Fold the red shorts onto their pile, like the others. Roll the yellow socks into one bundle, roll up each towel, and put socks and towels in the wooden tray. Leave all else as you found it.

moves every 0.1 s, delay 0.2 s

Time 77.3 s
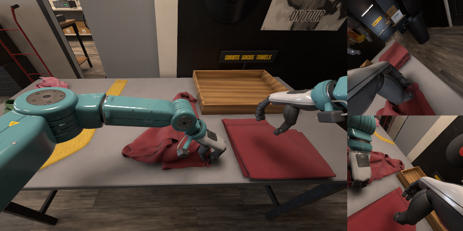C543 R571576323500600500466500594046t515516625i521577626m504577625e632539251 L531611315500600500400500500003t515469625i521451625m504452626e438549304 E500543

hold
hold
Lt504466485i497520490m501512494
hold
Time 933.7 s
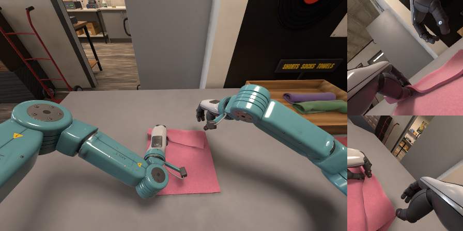C543 R527595343493600506474492596028t515526624i521569625m504568625e598575285 L489610341504571570506570429000t514462626i521448626m503452626e427556302 E500543

R495508509490511501500
R495508510491511501500
R495508509492510500500
R496506507493508500500
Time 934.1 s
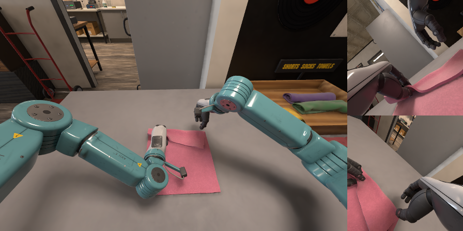C543 R525598346492599494488505599028t515526624i521569625m504568625e592575288 L489610341504571570506570429000t514462626i521448626m503452626e427556302 E500543

R497504504496505500500
hold
hold
R500500500500500500500
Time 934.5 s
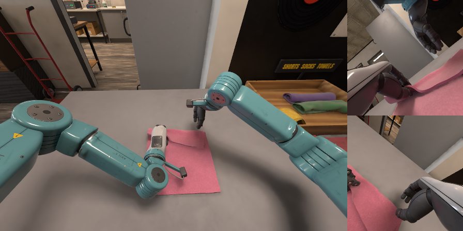C543 R524600348491599486499514599028t515526624i521569625m504568625e586574292 L489610341504571570506570429000t514462626i521448626m503452626e427556302 E500543

hold
R500499498502500500500t501501500 L500500500499500500500
R500498493505500500500t501505500i500498500m500498500 L500498501
R499497487508501500500t501500500i500501500m501500500 L500496501498500500500
R498496482512501500500t500504500i500498500m500498500 L500495501497500500500
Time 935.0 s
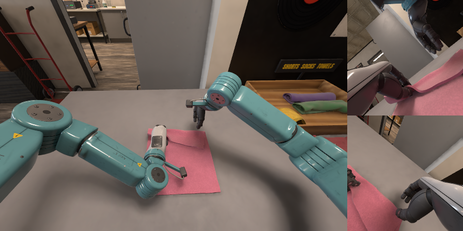C543 R524600348491599487499513599028t515526624i521569625m504568625e586575291 L489610340504572569506569428000t514462626i521448626m503452626e427556302 E500543

R498496479514501500500t500498500i500499500m500500501 L500495502496500500500
R498497479515501500500m499500500 L500494502496500500500
R498499479515501500500e511508489 L500493503496501500500
R497500479515501500500 L500493503495501500500
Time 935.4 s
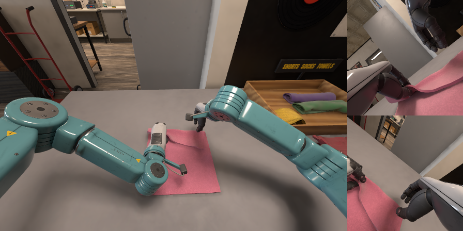C543 R523598340491599507500493600024t515528624i521567625m504567626e592579286 L489608341504575566506565425000t514462626i521448626m503452626e425553302 E500543

R497501480515502500500 L500494503495500500500
R497503481515502500500m501500500 L500493504496500501500
R497505481514502499500 L500493504495501501500
R497507481514502499500 L500493504495501502500
